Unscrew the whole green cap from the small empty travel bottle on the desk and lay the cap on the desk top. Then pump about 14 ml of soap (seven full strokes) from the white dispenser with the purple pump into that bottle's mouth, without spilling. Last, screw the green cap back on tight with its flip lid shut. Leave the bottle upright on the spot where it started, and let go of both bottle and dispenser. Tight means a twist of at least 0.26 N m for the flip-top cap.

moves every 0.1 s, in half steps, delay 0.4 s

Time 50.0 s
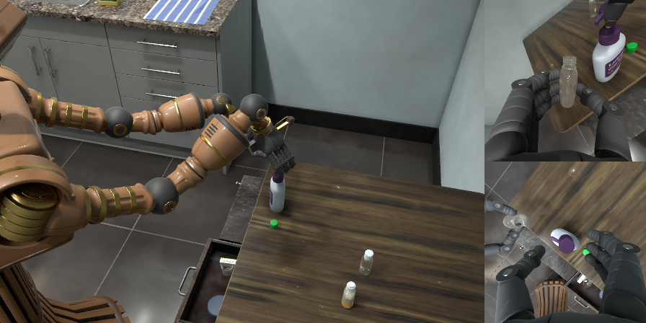C542 R522751525531594512552494415066t500458645i523541646m500541646r477541646e442737474 L521769557575546453435545439019t500523644i523486646m500486646r477488647e398735552

hold
R501500501493496501500t500505500i500495500m500495500r500495500 L500502489
R503500503483492503500 L500508480501498501500
R503500503476488504500t500505500i500495500m500495500r500495500 L498512470501494501500
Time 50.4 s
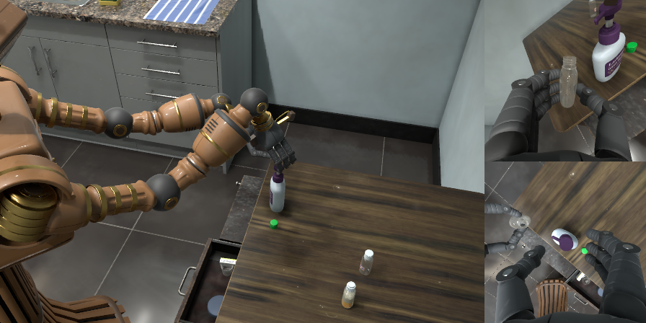C542 R522748525530595512552494415066t500458645i523541646m500541646r477541646e443734474 L521769557575546453435545439019t500523644i523486646m500486646r477488647e398736552

R503498503473486505500t500505500i500495500m500495500r500495500 L498510465500492500500
R501496501476486504500t500505500i500495500m500495500r500495500 L497510466500494500500
R499496499482490504500t500505500i500495500m500495500r500495500 L495506473499494499500
R499498499490496502500t500505500i500495500m500495500r500495500 L497504486
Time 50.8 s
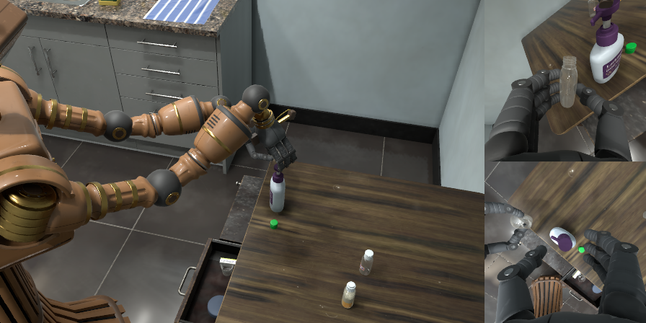C542 R523748526528596505556488418059t500461645i523537646m500538646r477537646e444731476 L521770554576547455435545438019t500523644i523486646m500486646r477488647e398737550

R500498500497498500500t500505500i500495500m500495500r500495500
Rt500505500i500495500m500495500r500495500
Rt500505500i500495500m500495500r500495500
Rt500505500i500495500m500495500r500495500
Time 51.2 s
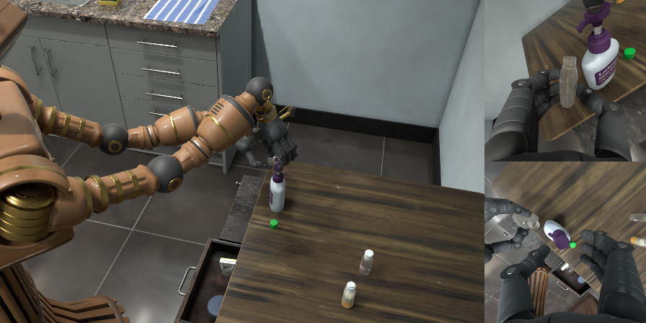C542 R523748525525596492563477426048t500466645i523532647m500532646r477531647e446722479 L521772548578546458439544435019t500523644i523486646m500486646r477488647e395745543

Rt500505500i500495500m500495500r500495500
Rt500505500i500495500m500495500r500495500
Rt500505500i500495500m500495500r500495500
Rt500505500i500495500m500495500r500495500
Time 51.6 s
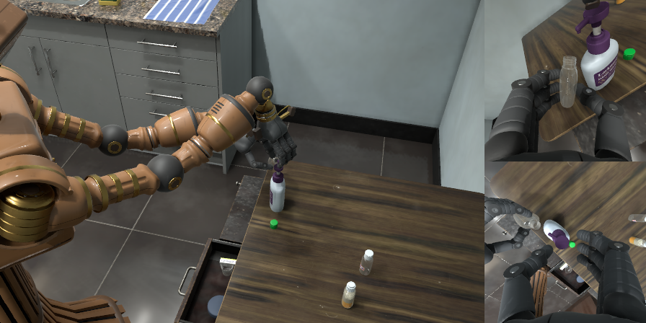C542 R523748525525596491564477427037t500471645i523526647m500526646r477526647e446721480 L521772548578546458439545435019t500523644i523486646m500486646r477488647e395745542

Rt500505500i500495500m500495500r500495500
Rt500505500i500495500m500495500r500495500
Rt500505500i500495500m500495500r500495500
Rt500505500i500495500m500495500r500495500
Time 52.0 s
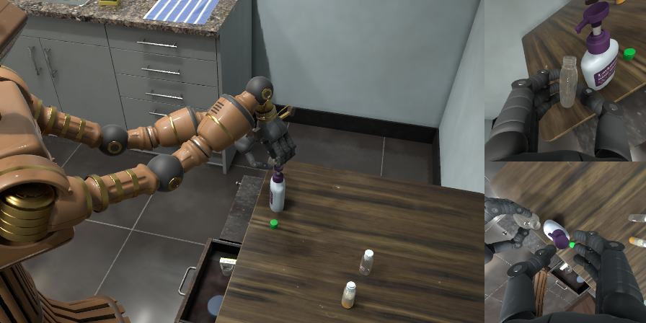C542 R523748525525596491564477426026t500477645i523520647m500520646r477520647e446722480 L521772548578546458439545435019t500523644i523486646m500486646r477488647e395745542

Rt500505500i500495500m500495500r500495500
Rt500505500i500495500m500495500r500495500
Rt500505500i500495500m500495500r500495500
Rt500505500i500495500m500495500r500495500
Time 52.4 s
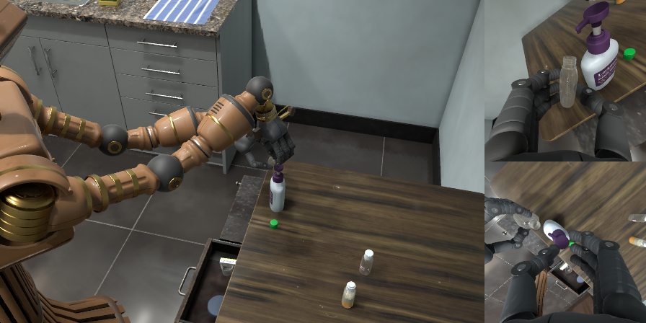C542 R523748525525596491564477426014t500483645i523514647m500515647r477514647e446722480 L521772548578546458439545435019t500523644i523486646m500486646r477488647e395745542

Rt500505500i500495500m500495500r500495500
R497500500t500505500m500496500 L500498497
R497502500500502500500t500502499i500499499m500499499r500499499 L500498494500502500500
R497506500500504500500t500506498i500497499m500496499r500497499 L500498492
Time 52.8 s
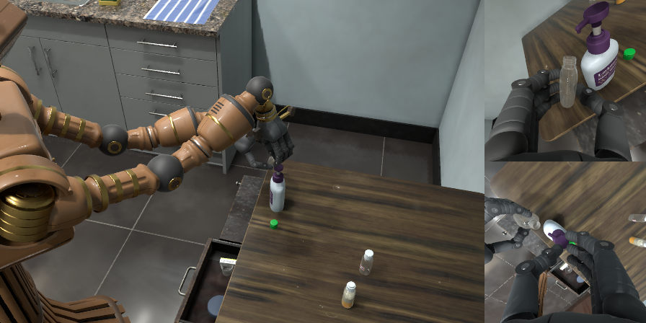C542 R523748525525596491564477426003t500488645i523508647m500509647r477508647e446722480 L521772548578546458439545435019t500523644i523486646m500486646r477488647e395745542

R499508499500504500500t500504498 L501498490500504500500
R499510499500506500500i500498500m500496499r500498500 L503498486
R499512501500506500500 L503498489500504500500
R497510503500504500500 L503500489501506501500
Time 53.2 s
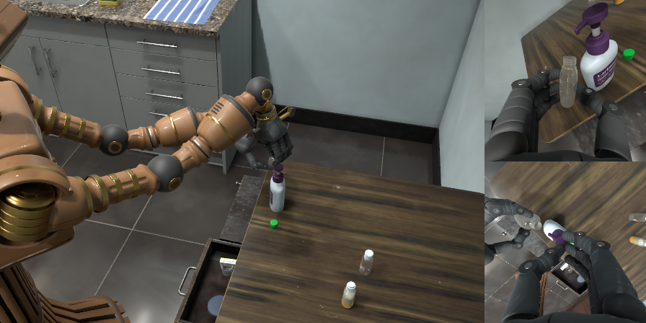C542 R523749525525596491563477426000t500491645i523505646m500507647r477504646e446722480 L521772547578546457438544435019t500523644i523486646m500486646r477488647e395745542

R496508501500504500500t500503499 L503498489
R496506499500504500500 L503498486500504500500
R499504499 L503498486
R499502499500502500500 L503498489500504500500
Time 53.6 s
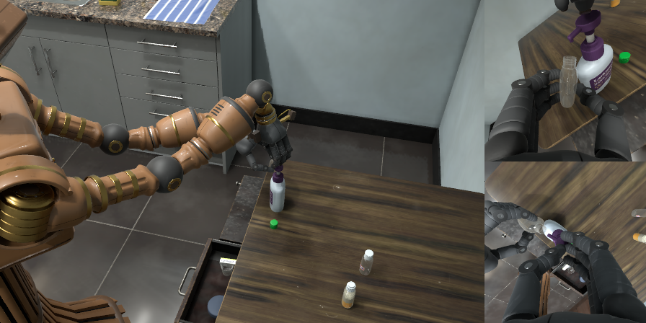C542 R523751525525596490560477423000t500492645i523502646m500507647r477502646e445722479 L522772544576546455436545437019t500523644i523486646m500486646r477488647e396744541

R500500497 L501500490
hold
hold
hold
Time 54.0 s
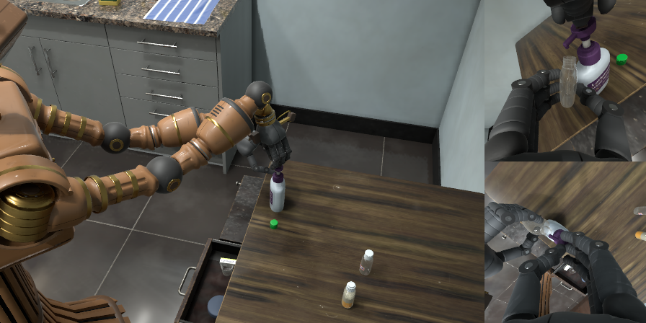C542 R522752525525596489558477422000t500492645i523502646m500507647r477502646e445723480 L522772542575547453434545439019t500523644i523486646m500486646r477488647e397742541

hold
Rm500497499
Rt500502499
L500500497
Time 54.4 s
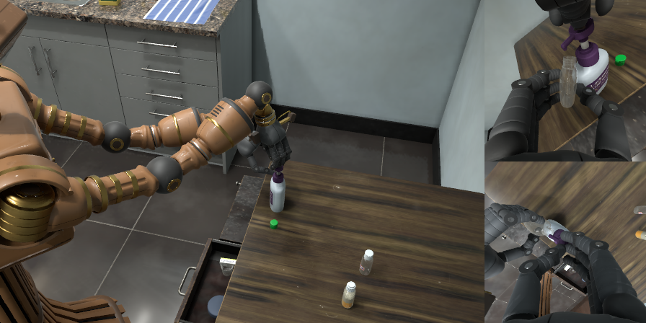C542 R522752525524596489558477422000t500493645i523502646m500507647r477502646e445723480 L522772541574547453434545440019t500523644i523486646m500486646r477488647e398741541

hold
hold
hold
R500510500
